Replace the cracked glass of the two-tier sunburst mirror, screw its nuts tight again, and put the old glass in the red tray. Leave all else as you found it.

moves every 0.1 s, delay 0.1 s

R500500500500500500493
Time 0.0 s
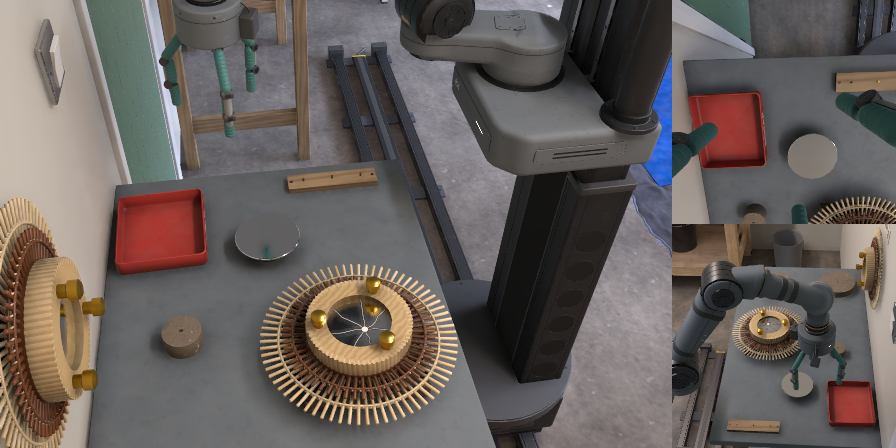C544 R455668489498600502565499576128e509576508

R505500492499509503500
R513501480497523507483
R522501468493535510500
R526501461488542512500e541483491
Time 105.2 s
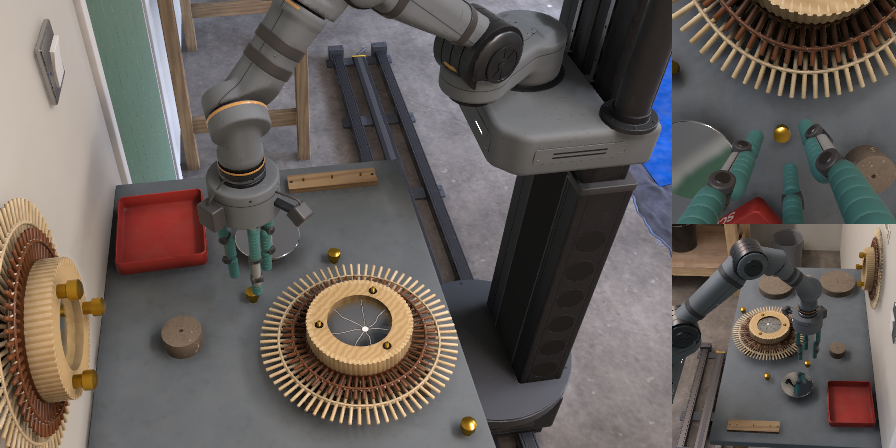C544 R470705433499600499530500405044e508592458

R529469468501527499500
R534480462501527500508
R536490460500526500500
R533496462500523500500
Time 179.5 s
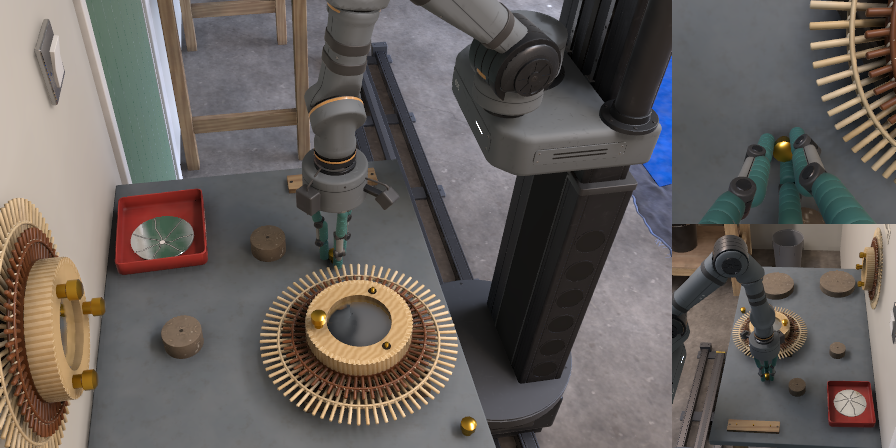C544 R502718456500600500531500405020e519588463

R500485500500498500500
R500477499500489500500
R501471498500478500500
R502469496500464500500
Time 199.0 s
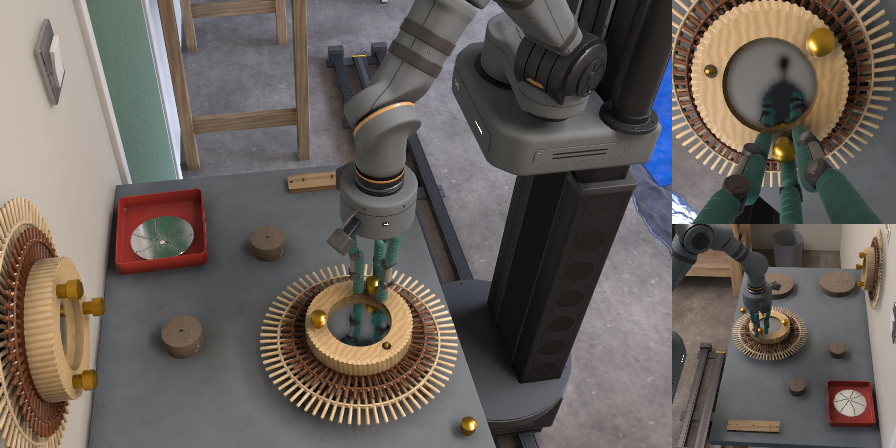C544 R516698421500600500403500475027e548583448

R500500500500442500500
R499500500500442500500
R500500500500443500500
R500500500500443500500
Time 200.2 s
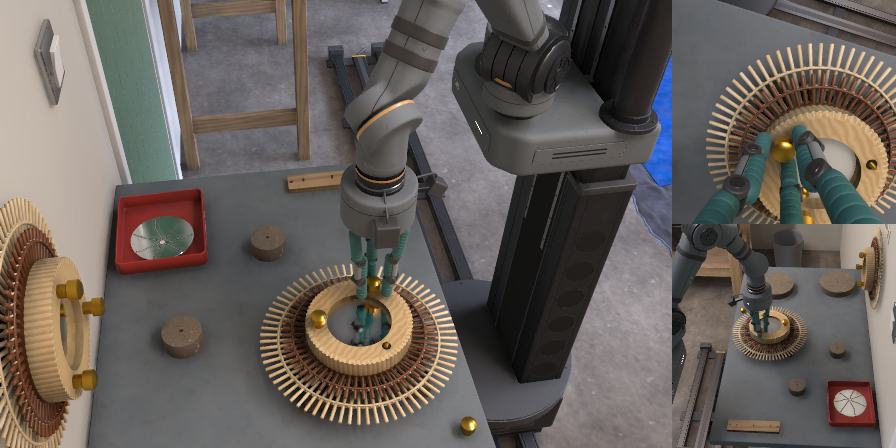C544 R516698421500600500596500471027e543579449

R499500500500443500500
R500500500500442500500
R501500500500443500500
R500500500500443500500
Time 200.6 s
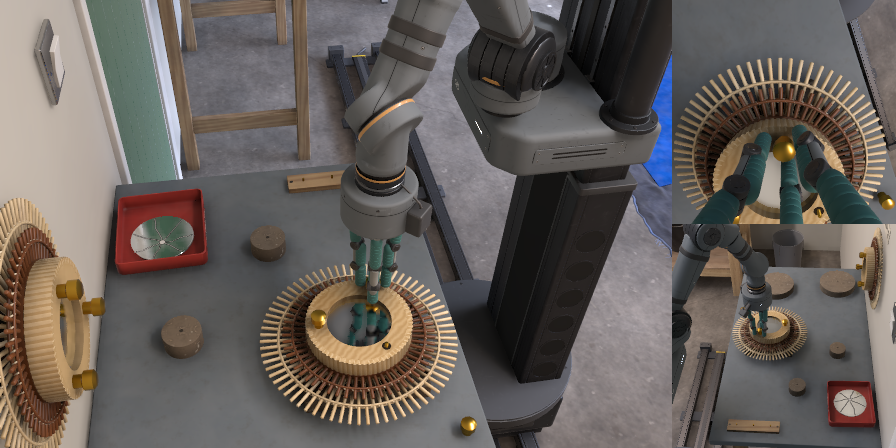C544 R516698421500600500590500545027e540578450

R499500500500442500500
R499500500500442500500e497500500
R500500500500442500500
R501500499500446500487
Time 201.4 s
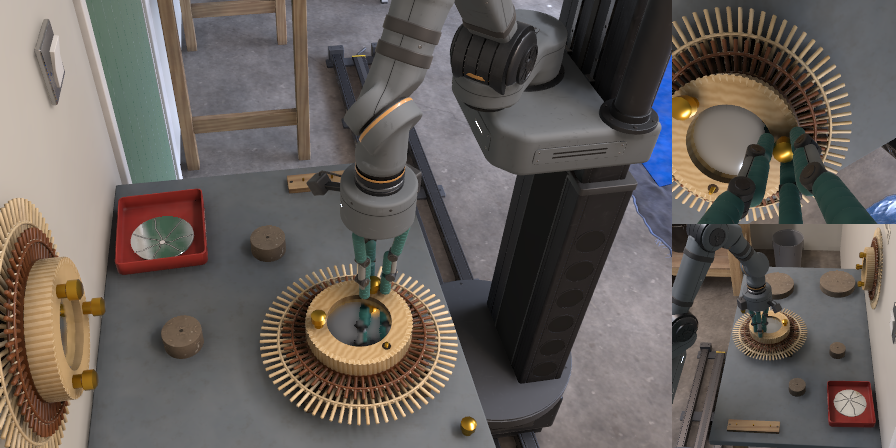C544 R516698421500600500473500596021e537578451

hold
R500500500500500500492
hold
hold
hold
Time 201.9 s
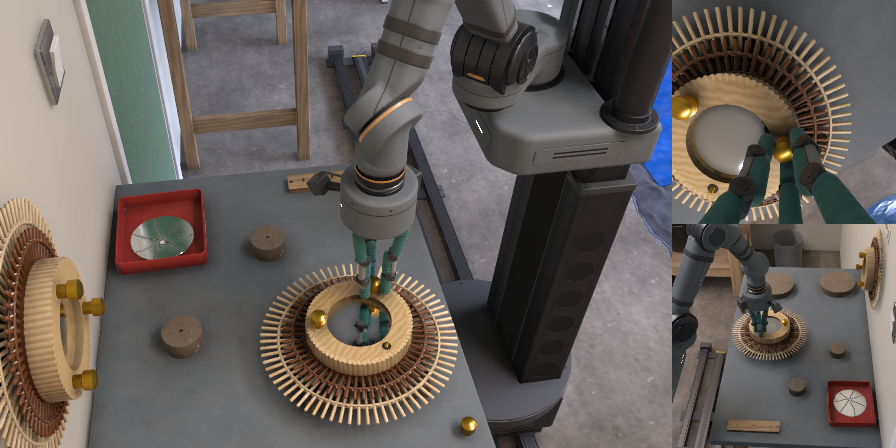C544 R516698421500600500473500596020e537578451

hold
R500500500500524500500
R500500500500548500500
R500500500500557500500
R500500500500558500500
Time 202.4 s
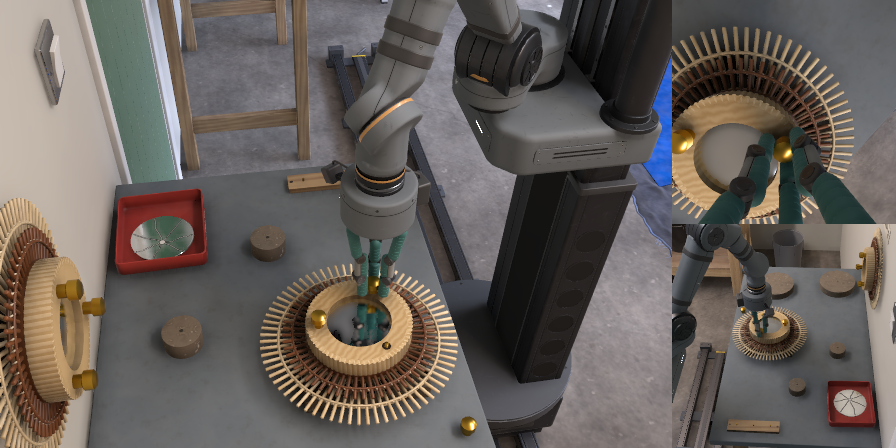C544 R516698421500600500518500598020e538578451

R500500500500558500500
R500500500500557500500
R500500500500557500500
R500500500500557500500e508503497
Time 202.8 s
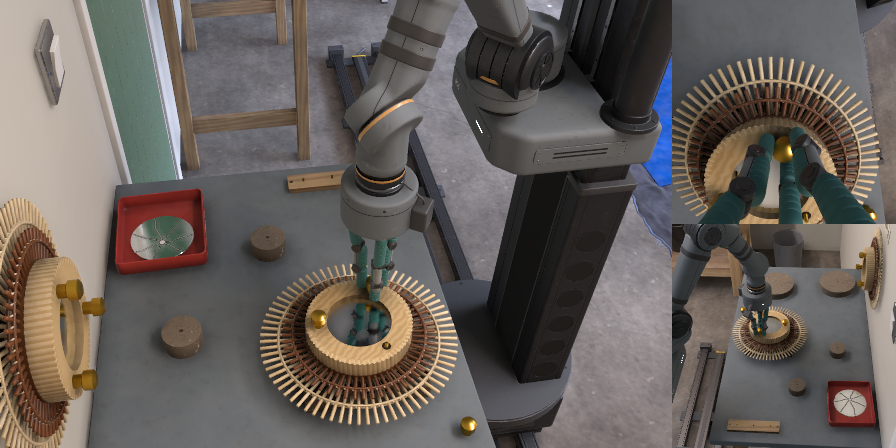C544 R516698421500600500581500559020e540578450

R500500500500558500500
R500500500500557500500
R500500500500558500500
R500500500500559500500
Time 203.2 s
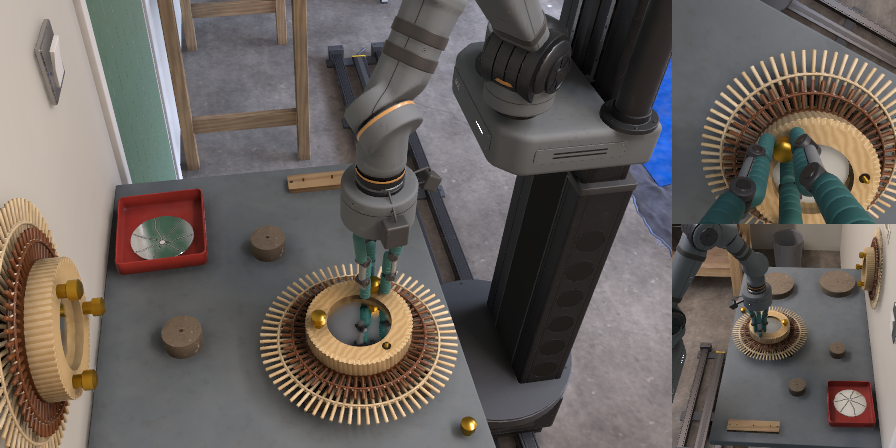C544 R516698421500600500597500477020e542579449

R500500500499559500500
R500500500499557500500
R500500500500557500500
R500500500500558500500
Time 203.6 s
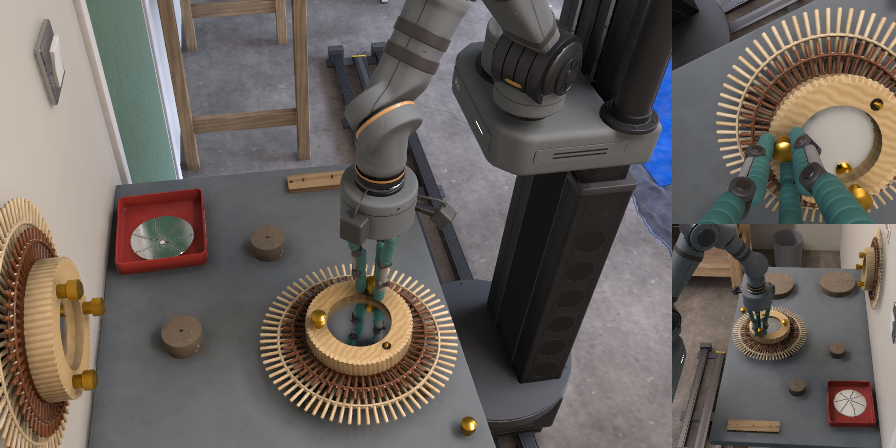C544 R516698421500600500536500407020e544580449

R500500500500558500500
R500500500500558500500
R500500500500558500500
R500500500500557500500
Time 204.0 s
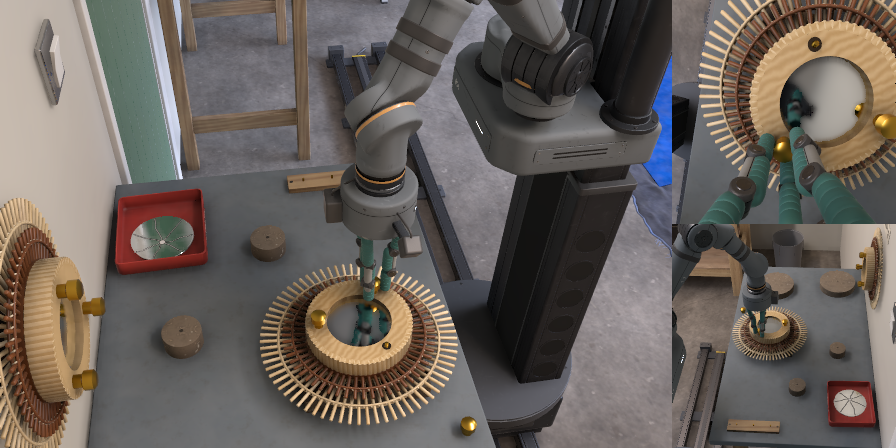C544 R516698421500600500452500412020e546581448

R500500500500558500500e507505500
R500500500500558500500
R500500500500557500500
R500500500500554500510
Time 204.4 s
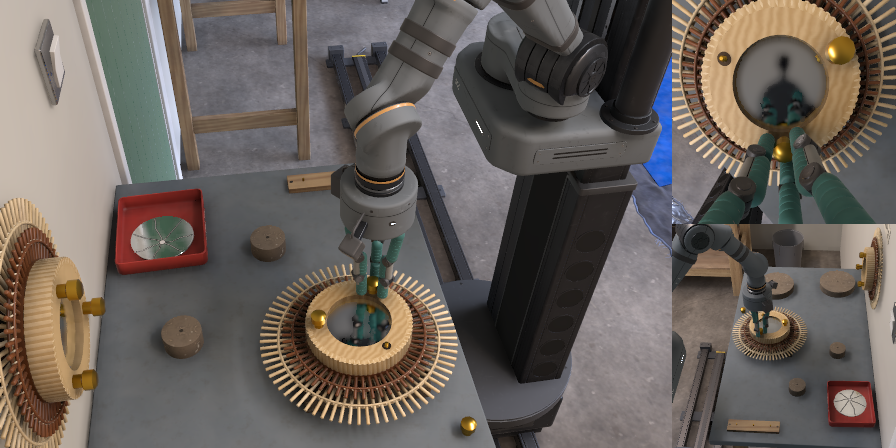C544 R516698421500600500402500480020e548583448

R500500500500534500507
hold
hold
hold
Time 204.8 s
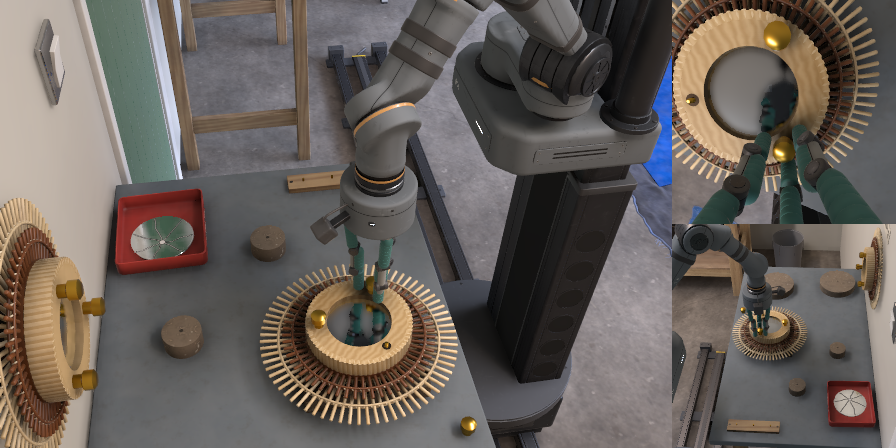C544 R516698421500600500402500521027e549583448

hold
R500500500500476501500
R500500500500452501500
R500500500500443500500
R500500500500443499500
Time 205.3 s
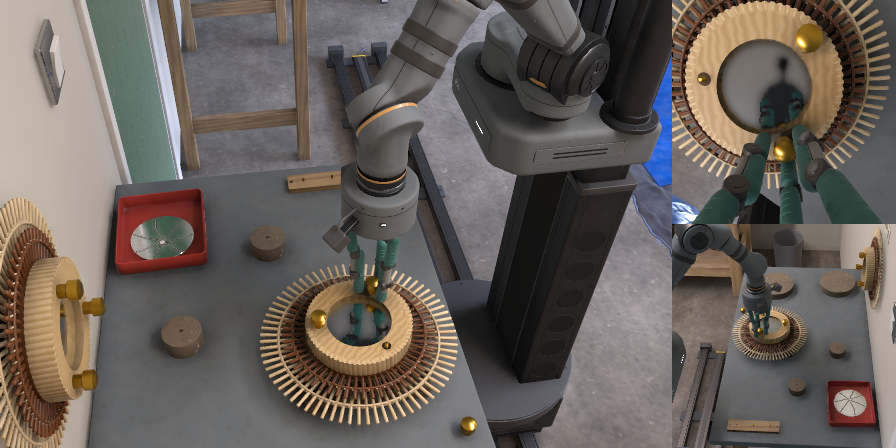C544 R516698421499600500401499486027e549583448

R500500500500441500500
R500500500500442500500
R500500500500442500500
R500500500500442500500
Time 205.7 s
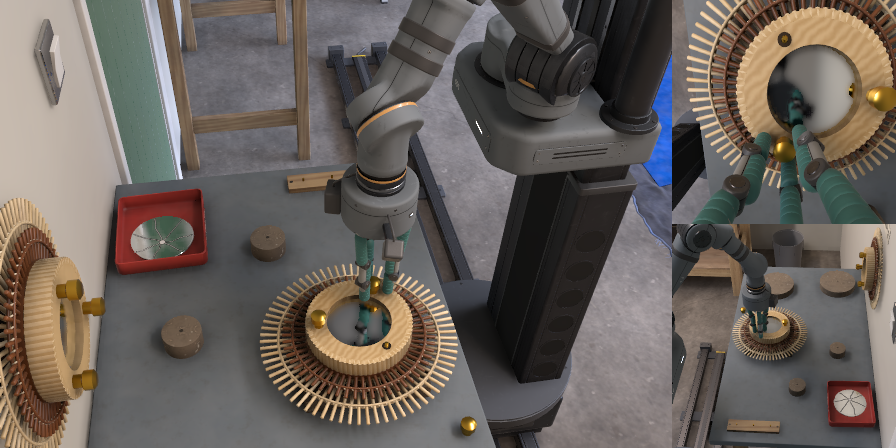C544 R516698421500600500437500422027e547581448

R500500500500442500500e498499500
R500500500500442500500
R500500500500442500500
R499500500500442500500
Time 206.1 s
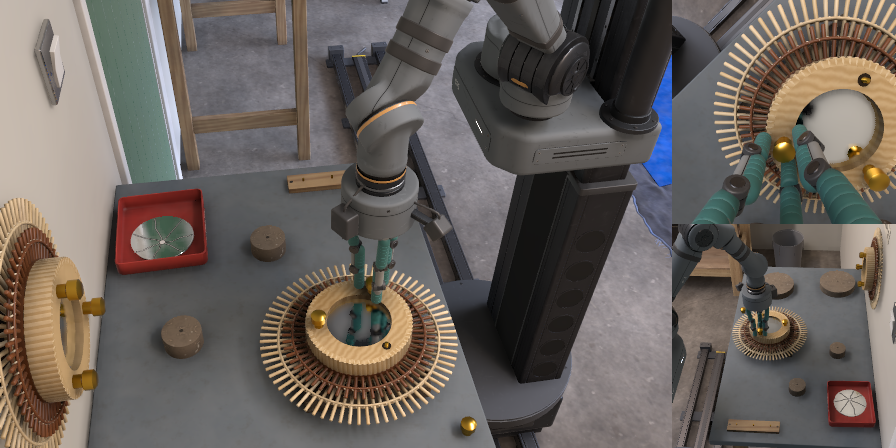C544 R516698421500600500518500402027e545580448

R500500500501442499500
R500500500501442500500
R500500500500443500500
R500500500500443500500
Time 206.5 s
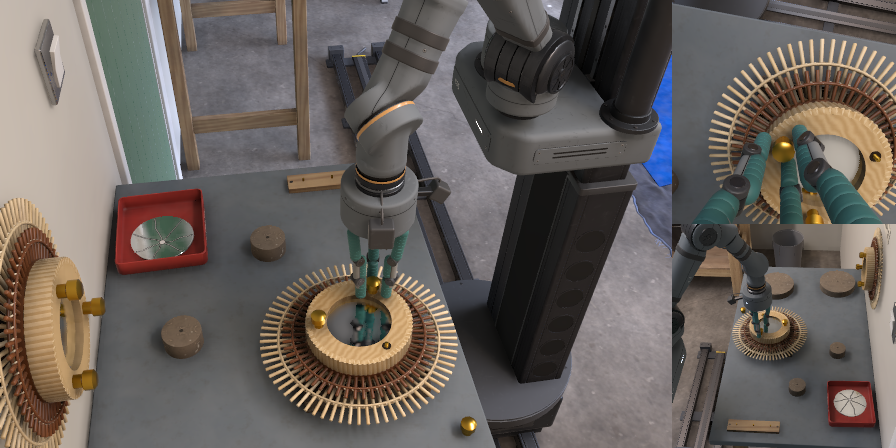C544 R516698421500600500592500461027e543579449

R500500500500442500500
R500500500500442499500
R500500500500443499500
R500500500500442500500e498500501
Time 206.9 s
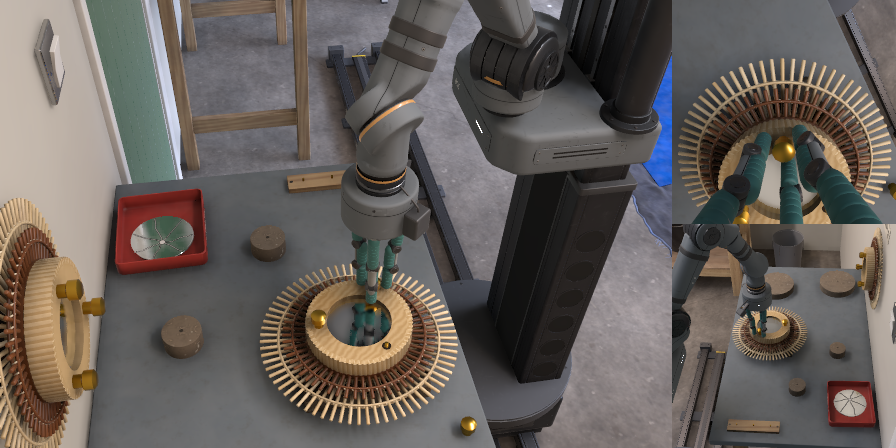C544 R516698421500600500590500544027e540578450

R500500500500442500500
R501500499500442500500
R500500500500442500500
R499500500500446500487
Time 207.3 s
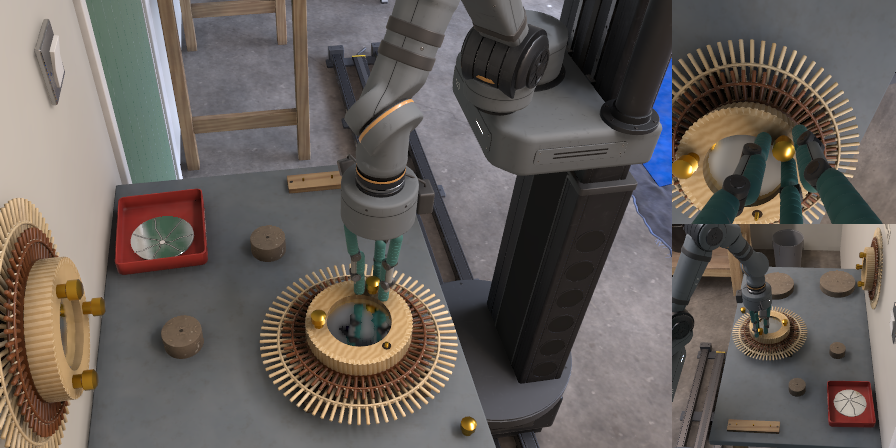C544 R516698421500600500525500597027e539578450

R500500500500466500500
hold
R500500500
hold
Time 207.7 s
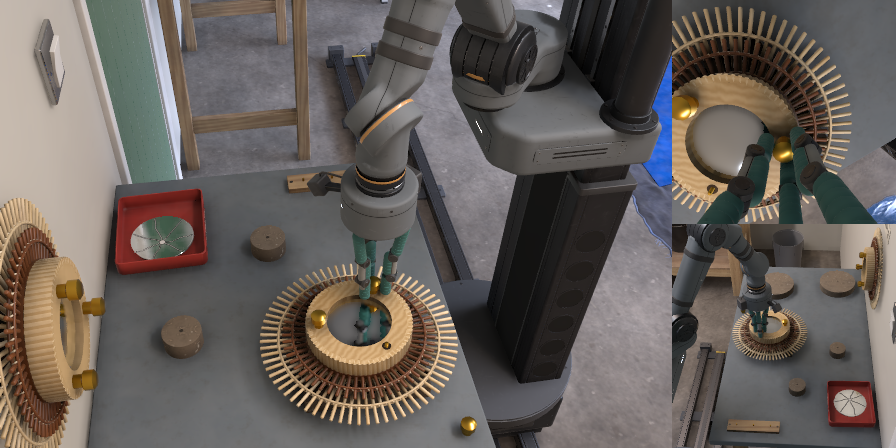C544 R516698421500600500473500596021e537578451

hold
hold
R500500500500500500490
hold
hold
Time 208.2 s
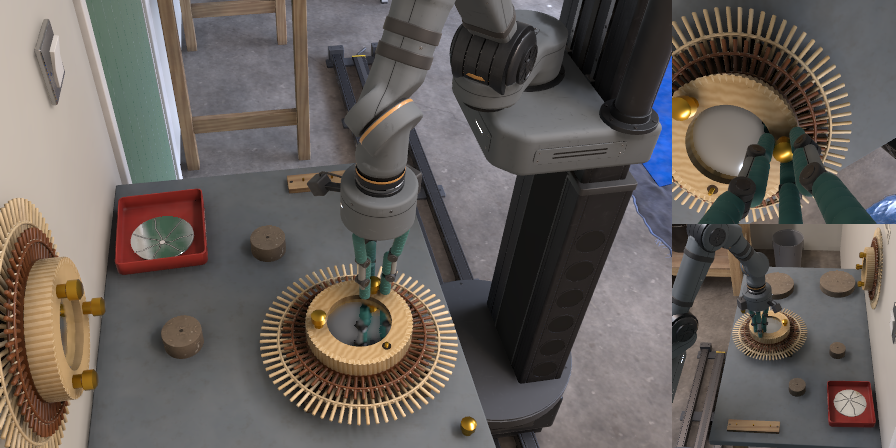C544 R516698421500600500474500596020e537578451

hold
hold
R500500500500524500500
R500500500500548500500
R500500500500557500500
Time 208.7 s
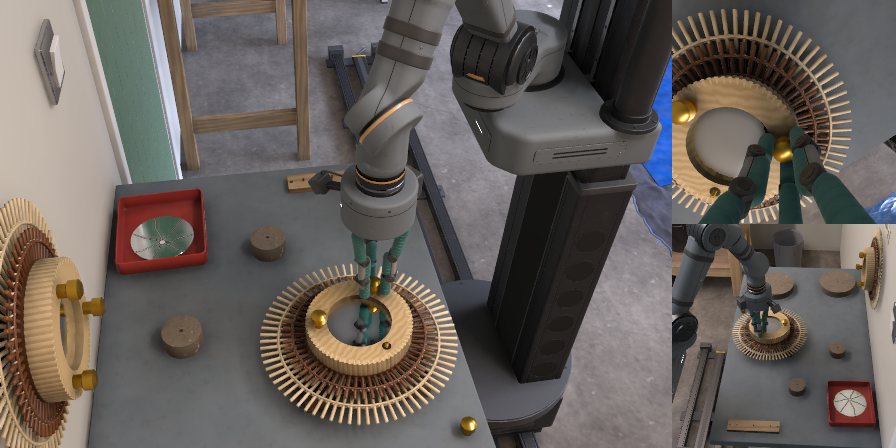C544 R516698421500600500477500597020e537578451

R500500500500557500500
R500500500500557500500
R500500500500558500500e508502497
R500500500500558500500
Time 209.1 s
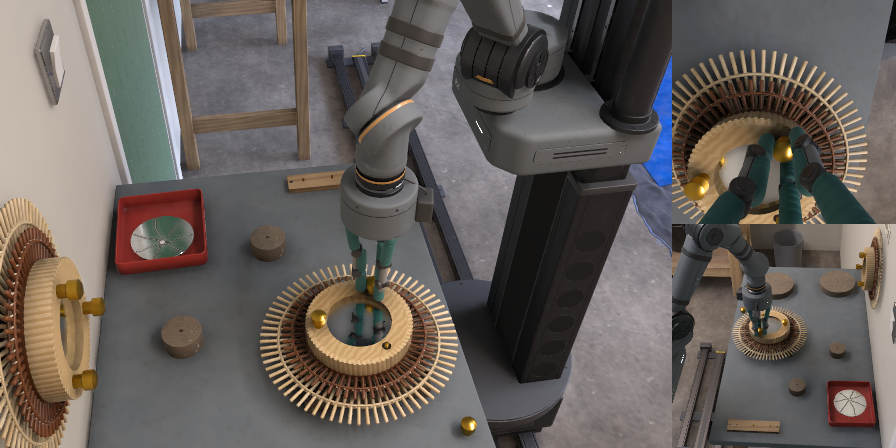C544 R516698421500600500566500575020e539578450

R500500500500558500500
R500500500500557500500
R500500500500558500500
R500500500500558500500
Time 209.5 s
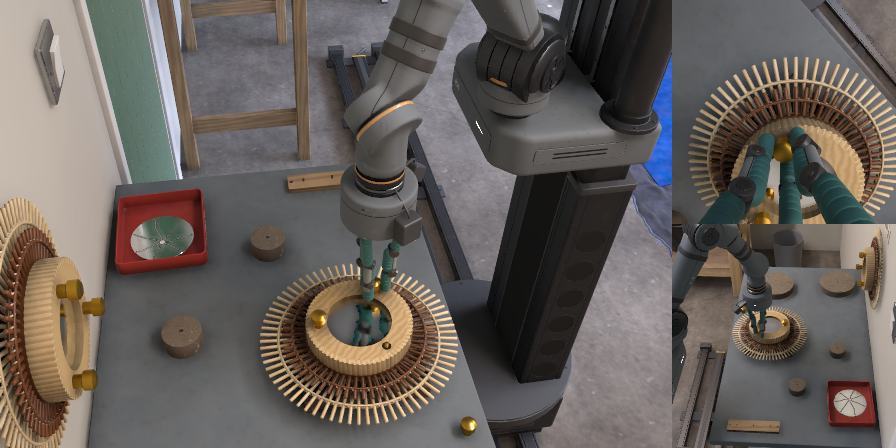C544 R516698421500600500600500498020e542579449

R500500500500558500500
R500500500500558500500
R500500500500557500500
R500500500500558500500
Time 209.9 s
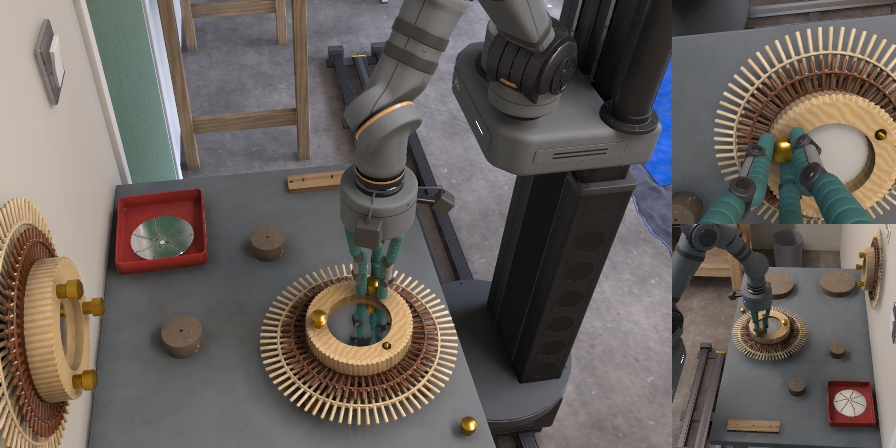C544 R516698421500600500563500423020e543580449

R500500500500558500500
R500500500500558500500
R500500500500558500500e508504500
R500500500500558500500
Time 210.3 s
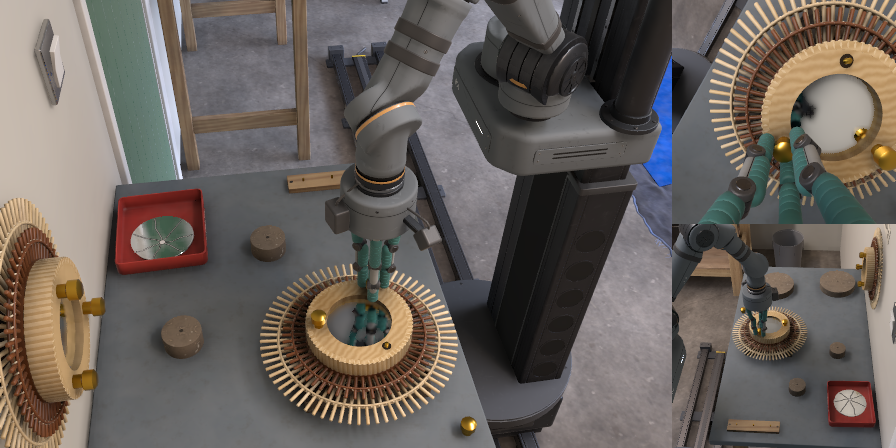C544 R516698421500600500482500402020e545581448

R500500500500557500500
R500500500500557500500
R500500500500558500500
R500500500500559500500
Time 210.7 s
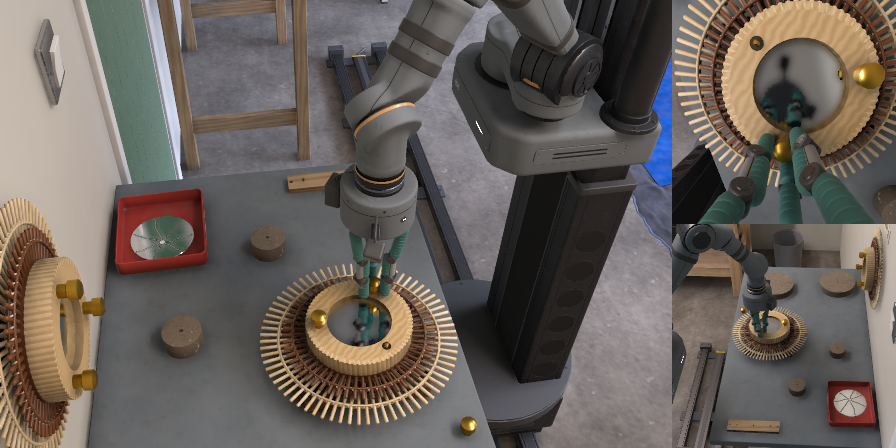C544 R516698421500600500414500449020e548582448

R500500500500554500500
R500500500500534500500
hold
hold
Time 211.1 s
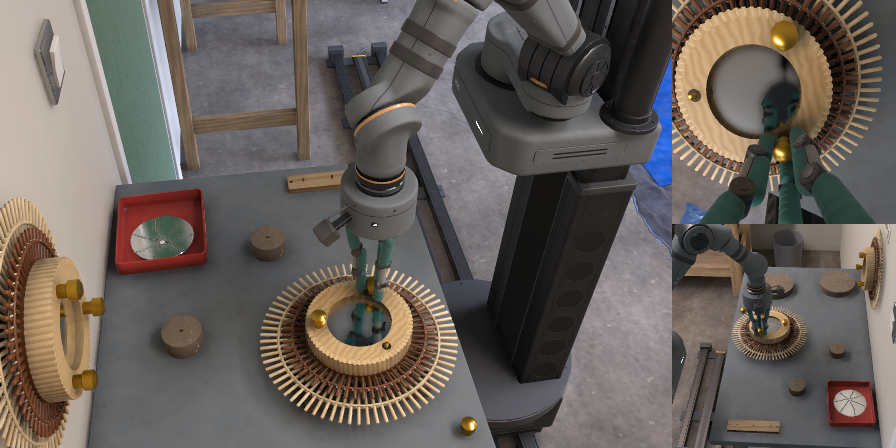C544 R516698421500600500402500519020e549583448

hold
R500500500500500500514
hold
hold
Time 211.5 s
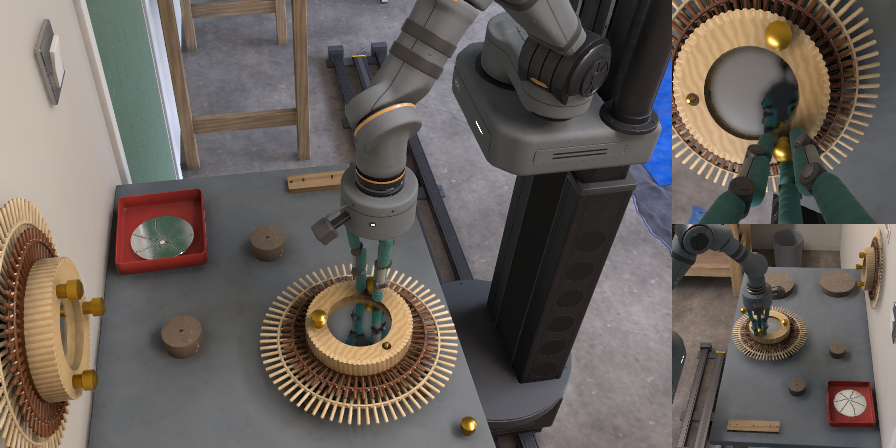C544 R516698421500600500402500520022e549583448

hold
hold
hold
R500493500
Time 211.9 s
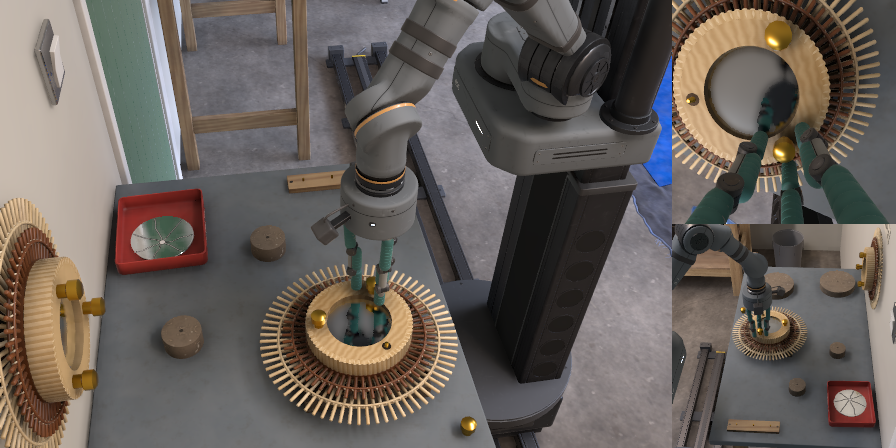C544 R516698421500600500402500520034e549583448

R500482500
R504478494500487500500
R512482483500464500500
R518489474500448500500
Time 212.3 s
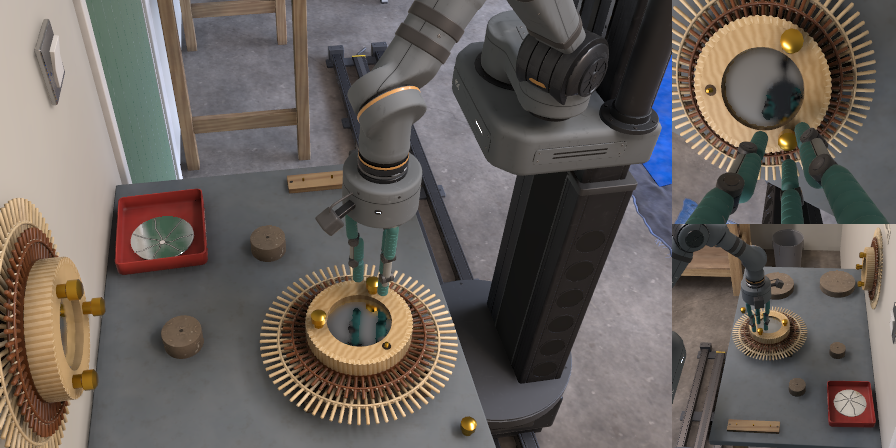C544 R517691419500600500400500506034e551580450

R521495470501443500500
R521498470500442500500
R522500470500442500500
R522501469499442500500e509506484
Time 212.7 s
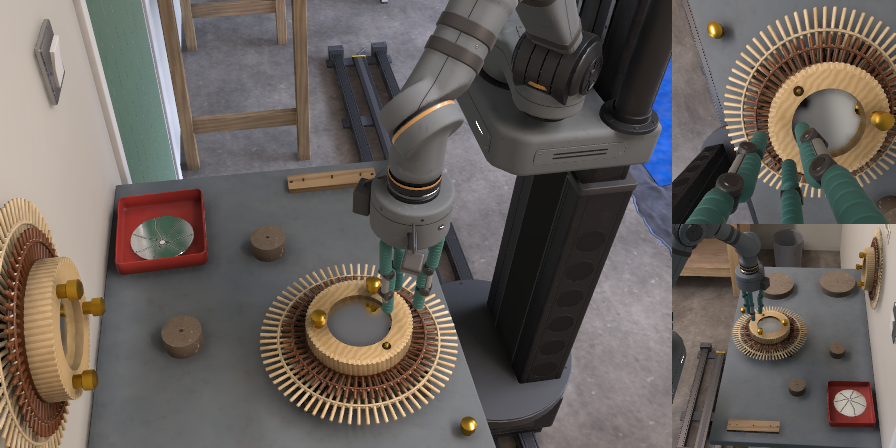C544 R526689407500600500430500428034e555580445

R521502469499443499500e509508484
R522504469500442499500e506508483
R521506470500442500500e505508482
R520509471499442500500
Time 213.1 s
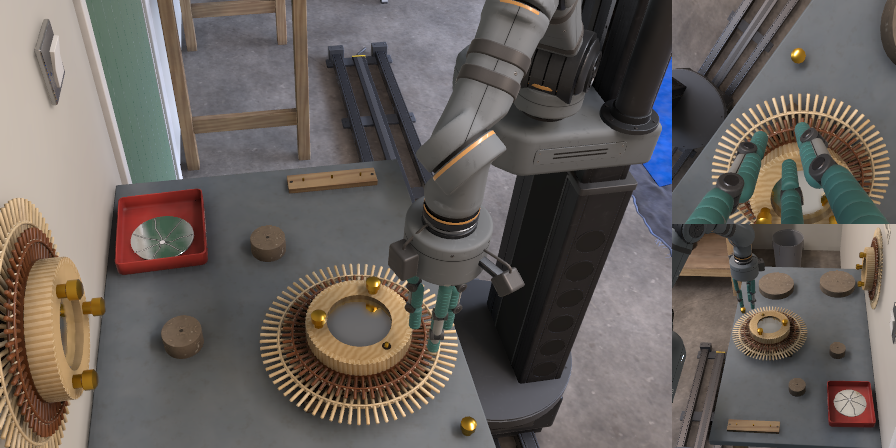C544 R535690393500600501509501400034e558583437

R520511470499442500500
R520516471499448500500
R519524472500460499500
R515530478500474499500
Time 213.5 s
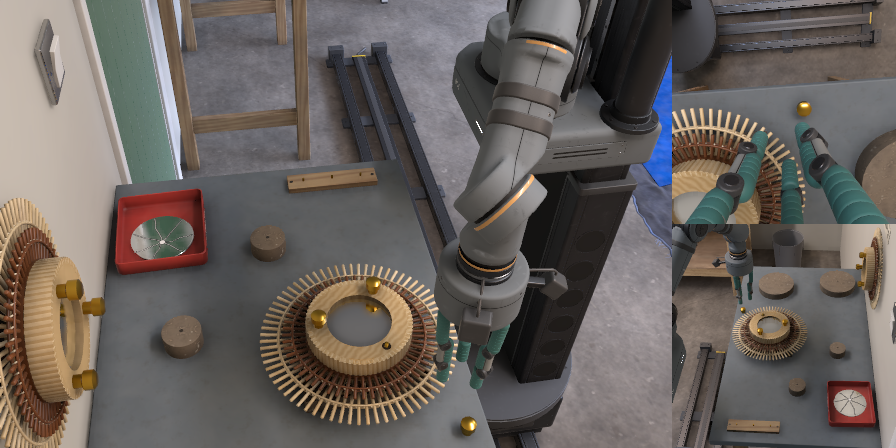C544 R544696380500600500578501437034e560589428

R509532486499489500500
R505526493
R502515498
R500506500
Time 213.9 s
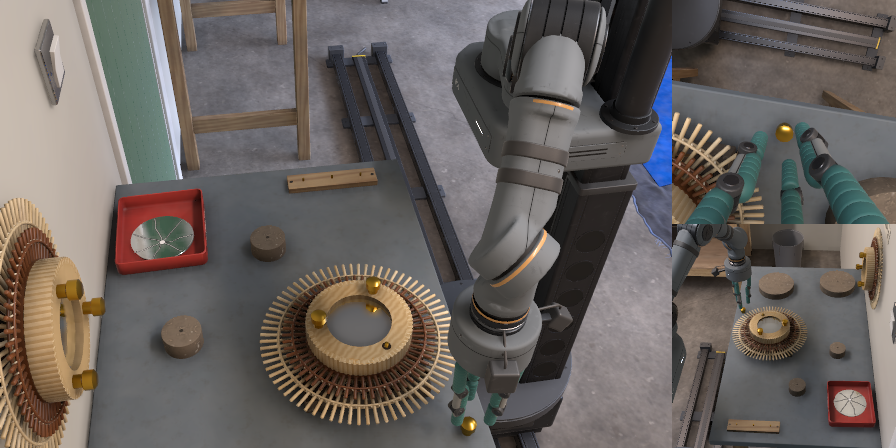C544 R548708375500600501587501451034e561598420

R499502500
hold
hold
R500509500
R501519501
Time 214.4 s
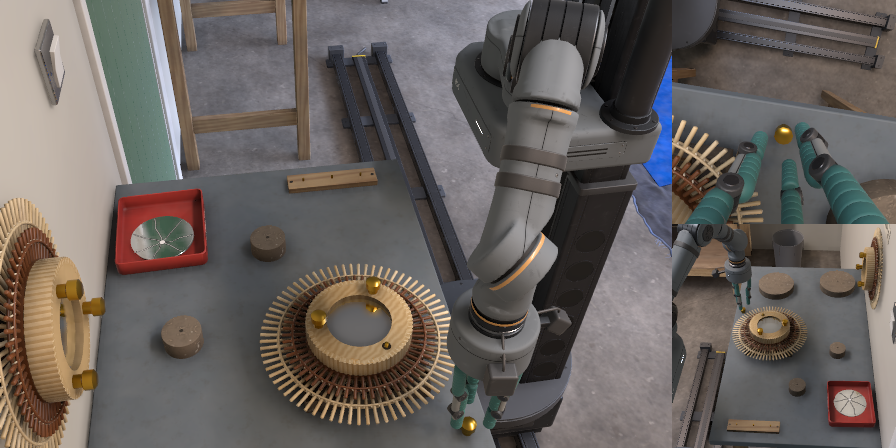C544 R548709375500600500587500450034e561599419

R501522500
R501518500
R500510500
hold
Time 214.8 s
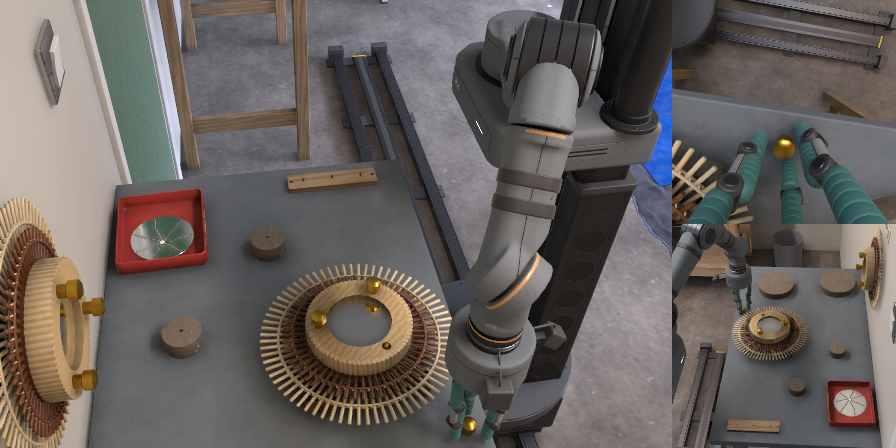C544 R548717375500600500587500450034e560603417

hold
R500500500500500500480
hold
hold
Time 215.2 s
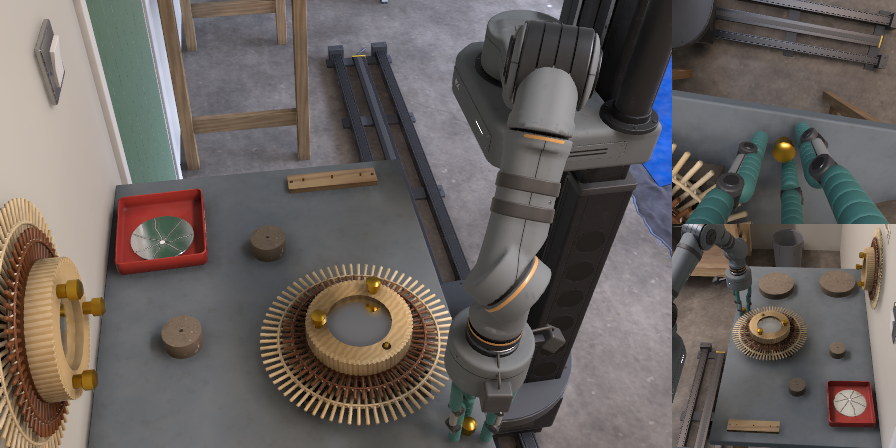C544 R548718375500600500587500450032e560604416

hold
hold
hold
hold
